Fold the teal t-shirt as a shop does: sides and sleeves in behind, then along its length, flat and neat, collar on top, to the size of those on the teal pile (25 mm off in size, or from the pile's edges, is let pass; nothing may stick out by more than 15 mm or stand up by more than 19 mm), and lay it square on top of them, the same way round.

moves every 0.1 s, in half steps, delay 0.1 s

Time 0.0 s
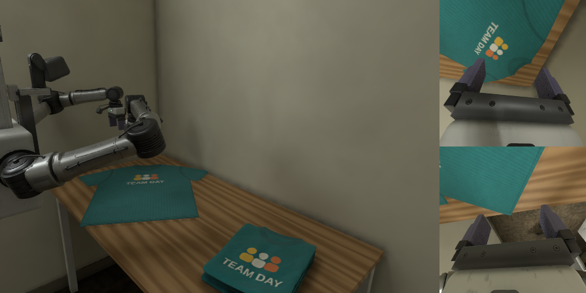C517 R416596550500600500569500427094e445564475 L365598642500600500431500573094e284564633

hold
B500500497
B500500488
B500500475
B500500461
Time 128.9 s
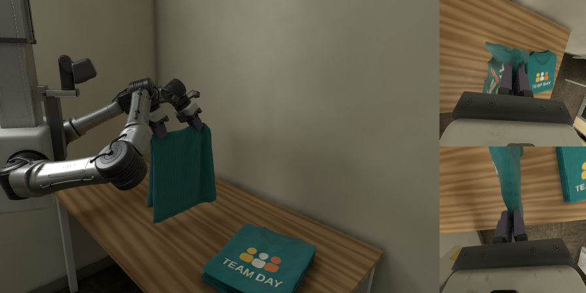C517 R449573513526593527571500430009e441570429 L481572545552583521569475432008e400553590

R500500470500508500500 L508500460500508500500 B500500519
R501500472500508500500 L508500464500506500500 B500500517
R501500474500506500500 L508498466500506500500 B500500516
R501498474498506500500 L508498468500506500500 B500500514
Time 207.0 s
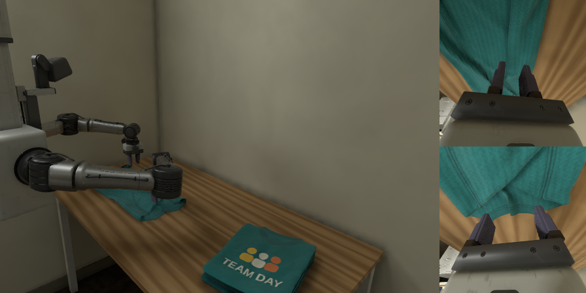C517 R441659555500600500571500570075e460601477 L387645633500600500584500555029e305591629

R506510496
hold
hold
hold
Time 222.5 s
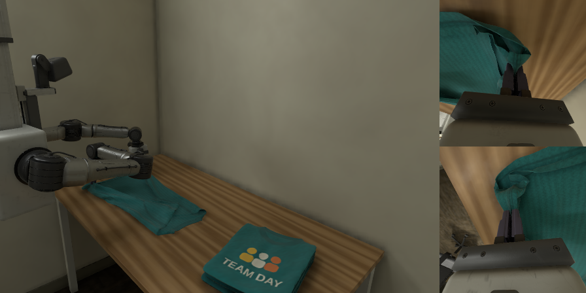C517 R339661596474596508572514568003e419616545 L391655654516599496584488553004e307600628

R475530477494500500500 L502506506483500485500
R479532479494500498500 L504506506483500485500
R485524485 L504506504483498485500
R490516491498498498513 L504508504483498487500
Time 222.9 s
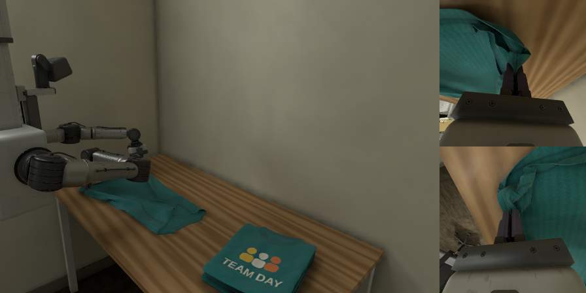C517 R335667592475597505572515568003e416619546 L391656655526595484582487555004e306605628

R496508496 L502508504483500487500
R496502496500500500525 L504506504483500485500
R494496496 L502506506485500487500
R494490494500498500500 L502504504489500489500
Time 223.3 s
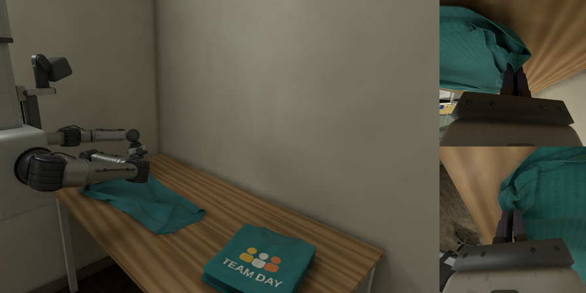C517 R335667592475597505572515568016e416620546 L392658656534590474581486556004e306609627

R496476496500490498500 L502502502492500492500
R498464500502482496500 L502502502494498494500
R500456502502476494500
R502456502500476494500 L500500502498500500500
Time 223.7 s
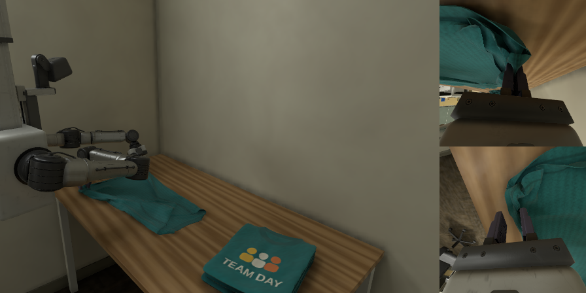C517 R334660591477597503564513576028e415615548 L392658657538587470580485558004e306611627

R500458500500476494500
R500460500502478494500
R502474502
R506490506500504500500 L500500500
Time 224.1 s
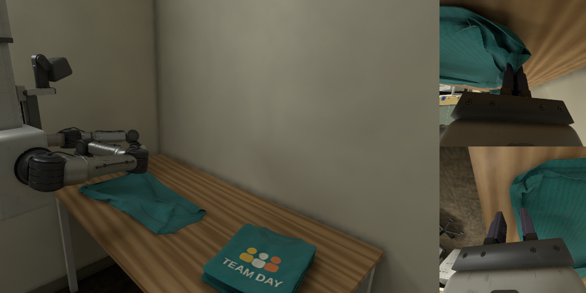C517 R334653591480598501553510584028e414609550 L392658657538587469581485557004e306610627

R512498509496518500500e506490498
R517496513496528500500
R521496517496534498500
R521498519496536498496
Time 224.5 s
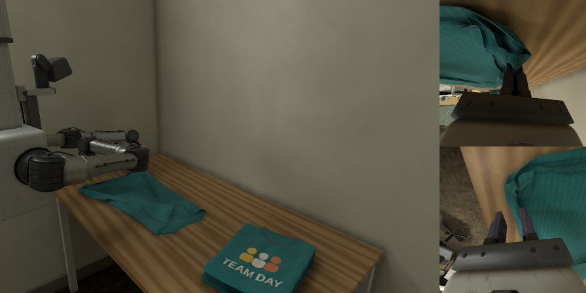C517 R338652594481598502567511573028e416608550 L392658657538587469581485557004e306611627

R519498521496538498500
R521500521496538498500
R521500521496538498500
R521500521496538500500
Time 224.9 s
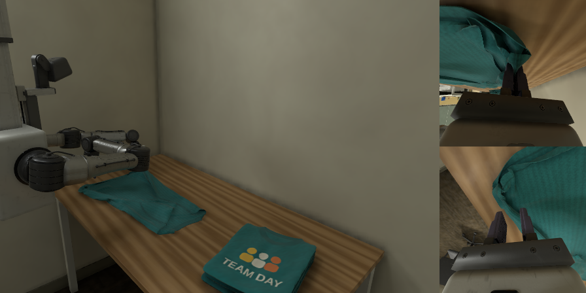C517 R342652599484599504587512548024e416607549 L392658657538587469581485557004e306611627

R519502523496536500496
R519504523496536498500
R517506523496536498496
R517506525498538498500
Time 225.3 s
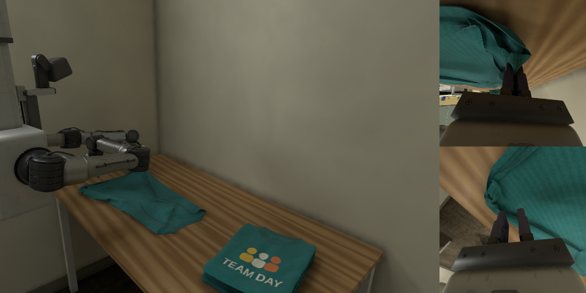C517 R346653603486599505596512527016e416608549 L392658657538587469581485557004e306611627

R517506525498538498496
R517506525496536498500
R515508525496536498500
R515510527496538498500e492496506
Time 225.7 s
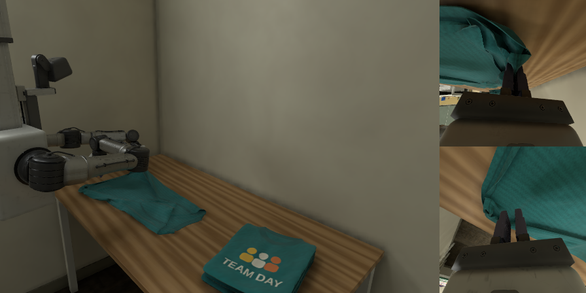C517 R349654608489599506599511499012e415608550 L392658657538587469581485557004e306611627

R515512527496538500500
R515512527496536500500
R513514529496536498500
R511514529496536498500
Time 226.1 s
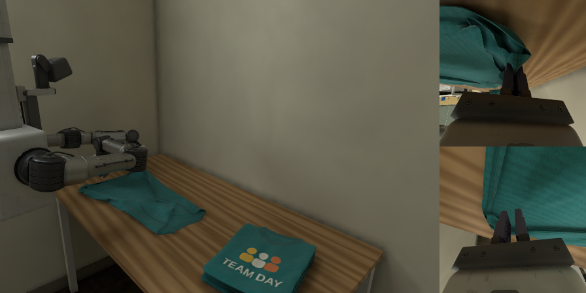C517 R352657614492599506595510472012e412609552 L392658656538587469581485557004e306611627

R511514529496538498500
R513514529496538498500
R512516531498538498500
R510518531498536498500
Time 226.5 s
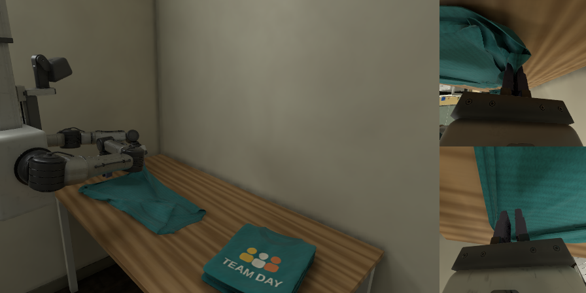C517 R355660620495600505584507447012e408610554 L392658657538587469581485557004e306611627

R508520530496534498500
R507518526496530500500
R505512520498522500500
R503506512500514500500
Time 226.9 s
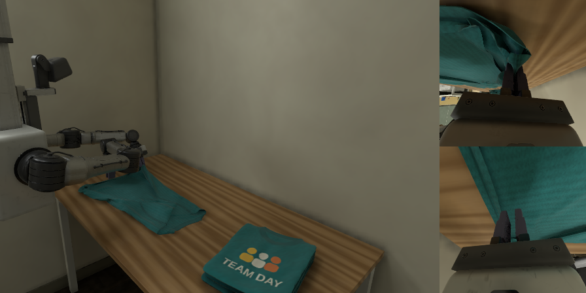C517 R356664626496600503571505430012e402612556 L392658657538587469581485557004e306611627

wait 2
R500500500
hold
R500502500
R500510500500500498500
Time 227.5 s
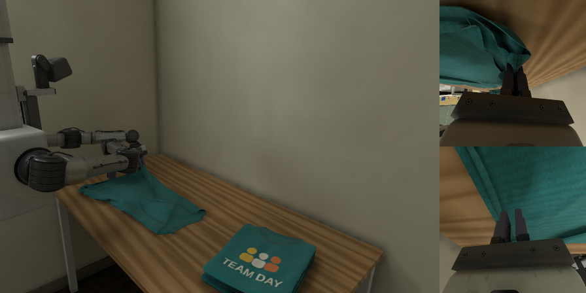C517 R357664626496600504569505428012e402612556 L392658657538587469581485557004e306611627

R500518500498500498500
R500528500e490504505
R500534500498500498500e488506505
R500530500498500498500e488512503
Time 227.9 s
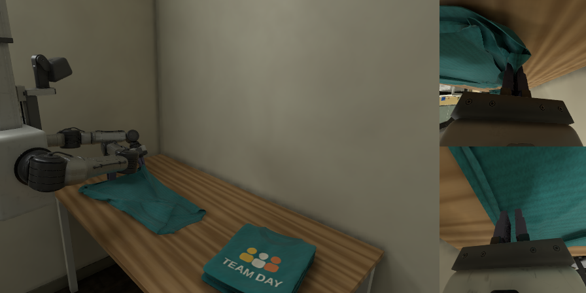C517 R357668626497600503569504428012e400614556 L392658657538587469581485557004e306610627

R498524500498500498507
R498512504
R496504506500500500515
R494502508
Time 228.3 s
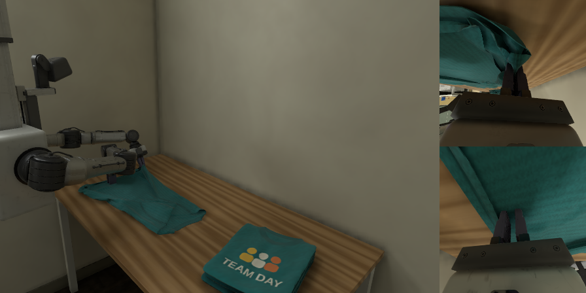C517 R356672627499600502569502428017e398615557 L392658656538587469581485557004e306610627

R494502506500500500514
R494502504502500502500
R496502506504500504508
R494500506504500504500
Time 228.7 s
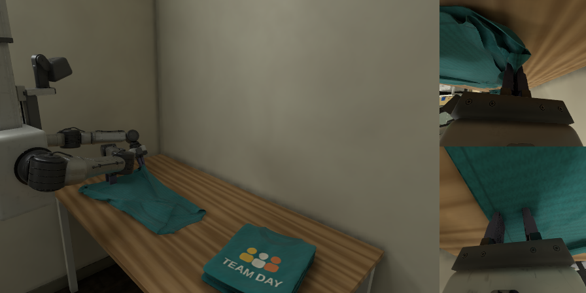C517 R355672628498600503569504428040e397615557 L392658657538587469581485557004e306611627

R494500506506500504507
R492500506506500506500
R494500506506502506508
R494500506506500506500
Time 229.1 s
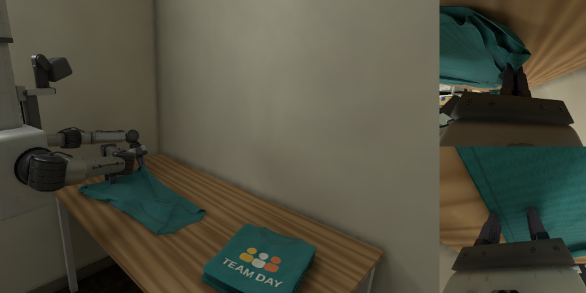C517 R354671630494600506569508428055e397616557 L392658657538587469581485557004e306611627

R494500506506500504508
R494500506506500504500
R494500506506500506508
R494498508506500506500
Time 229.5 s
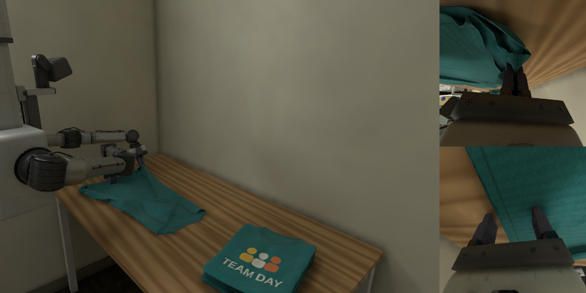C517 R352671631491599510568514428074e398616556 L392658657538587469581485557004e306611627

R494500506506500506508
R494498506506500506500
R496498506506500506500
R496500504
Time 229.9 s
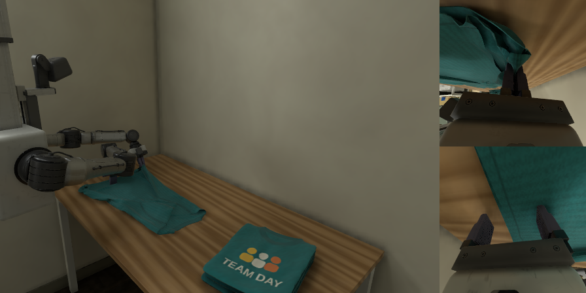C517 R351670632488598513568518429082e398617556 L392658657538587469581485557004e306611627

hold
hold
hold
R500486492502504500496
R501470482502508500500
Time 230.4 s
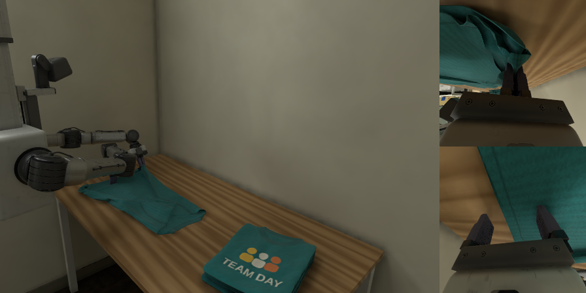C517 R351670632487598514567519429082e399617556 L392658657538587469581485557004e306611627

R503460478502508500500
R505462478500508502500
R505462480498508502496e526476493
R503464482500506500500
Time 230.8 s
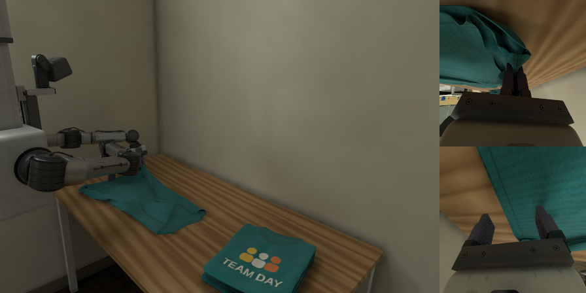C517 R352661627487598515562520424074e405613554 L392658656538587469581485557004e306611627

R501474486500500498496
R499490488500494498500
R497494488502484498496
R495494484506476498500
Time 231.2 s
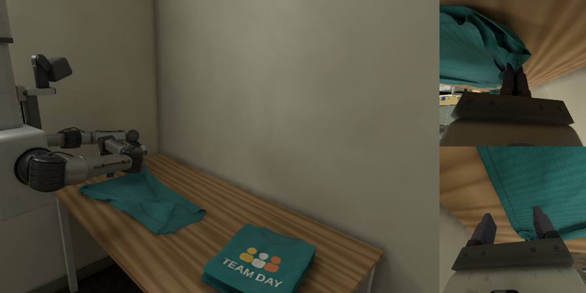C517 R352657625488598516566520427066e408611553 L392658657538587469581485557004e306611627

R493492478508468496496
R493492476506464494500
R491492476506462494496
R491494476508460494500
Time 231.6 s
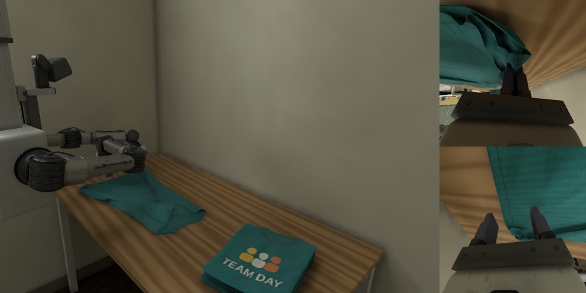C517 R350656620487598518580521444058e412610551 L392658656538587469581485557004e306611627

R493496478508460494496 L496498500500500502500
R493496478508462494500 L494496500502498504500
R491496480508462494496 L486494501501496510500
R489496481506462494500e510490497 L480492503501496514500e496476506
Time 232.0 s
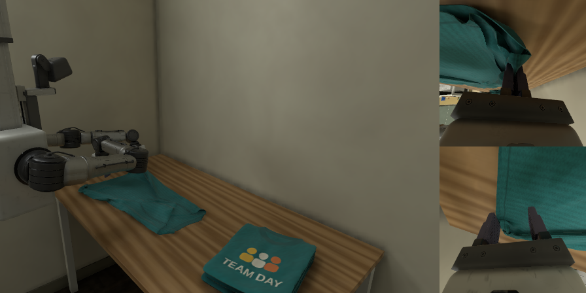C517 R349655615485597520593520471050e415610550 L391658656536588470580487558004e305610628

R489496481506462494496e508488496 L472488503501494520500e494472508
R491496484508462494500 L466488502501492524500
R491498484508460494496 L464490500501492526500
R491500484506460494500 L464496496501494526500
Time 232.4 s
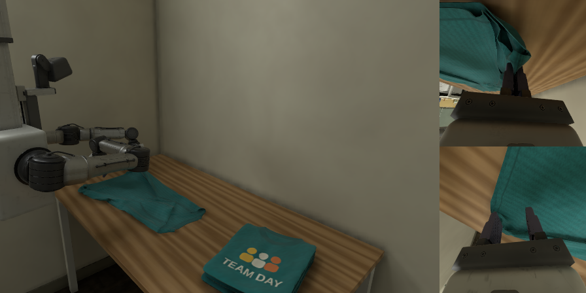C517 R346654611483596521599516503042e417608549 L384655657522594472578500562004e304605629

R491502486506462494500 L468500494501496522500
R491502488508462496500 L470508492501498520500
R489502487508462496500 L472512491501498520500
R489504487508462494500 L473518487501498520500
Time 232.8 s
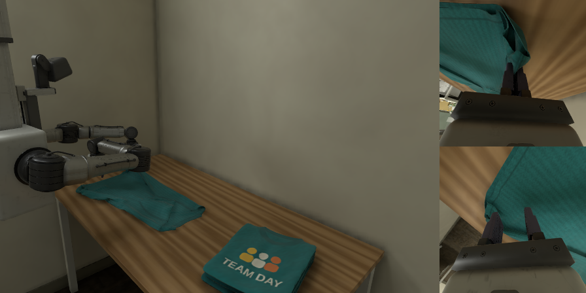C517 R344654608481596521594512531042e418608548 L378656655508596474576511564004e302603629

R489504487508462494497 L475522485499498520500
R489504489508462494500e502492500 L475526485499498520500
R488506491506462494497 L479528483499498520500
R490506493506462494500 L479530481501498518500
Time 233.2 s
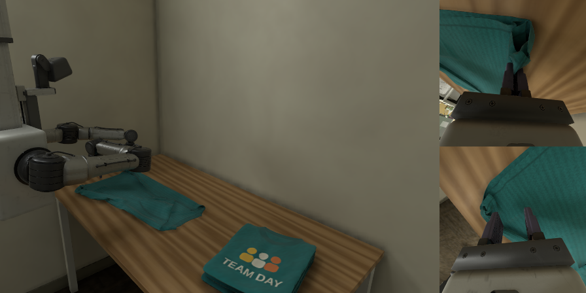C517 R342655606479595521582506557042e418607548 L373662652495596473573522565004e303604629

R490506493506466496500 L483528483501500516500
R490504493506472496500 L485522487499500514500
R494504498504480498500 L490514491
R498502500504488498500 L494508496500498504500
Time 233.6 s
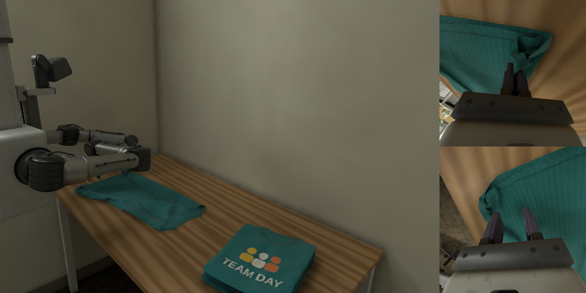C517 R340656605477595520568501573039e417607548 L370666649486595473570529565003e303606629

R498502500502494498500 L498504498
L500502500500500502500
hold
hold
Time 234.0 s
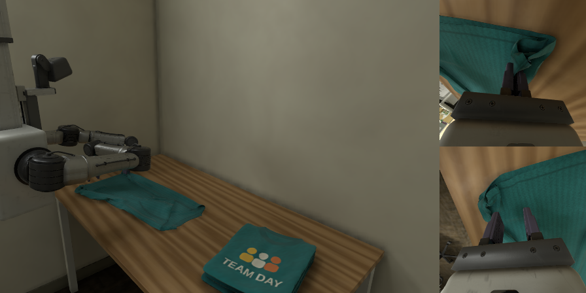C517 R340656605477595521566500575039e417607549 L369667649485595473569530566003e303607629

hold
L500504500
L500506500500500500515
L500506500
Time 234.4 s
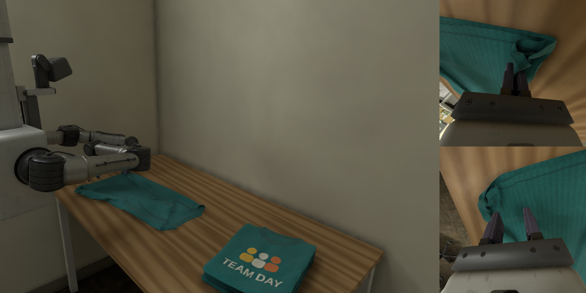C517 R340656605477595521566500575039e417607549 L370668649485595473570530566004e303607629

hold
hold
hold
hold
L500500500500500500516
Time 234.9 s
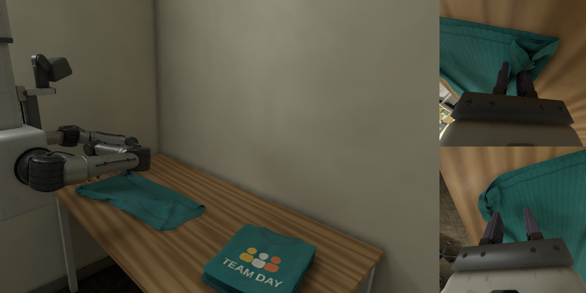C517 R340656605477595521566500575039e417607549 L370668649485595473569530566018e304607628

hold
hold
hold
hold
